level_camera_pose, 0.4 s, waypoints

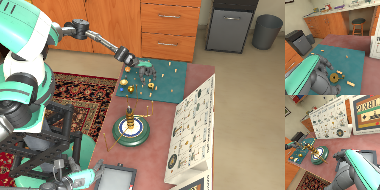R -233 946 519, -15 48 87, 96 27 1, 96, tips 15 -12 123, 21 106 124, 4 106 125, -13 107 122, -28 104 102. L 15 1052 1048, 21 93 -31, -83 0 -56, 30, tips 15 -15 125, 15 -77 126, 6 -44 74, -10 -40 66, -21 -39 60. Base. Camera 1869, -2 74 67, 100 2 0
R442736380485548587596527501096t500500500i500500500m500500500r500500500l500500500 L504763512521593469417500444030t500500500i500500500m500500500r500500500l500500500 B500500500

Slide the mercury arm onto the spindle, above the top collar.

L506770514523592469418501443030m499500500l500500501
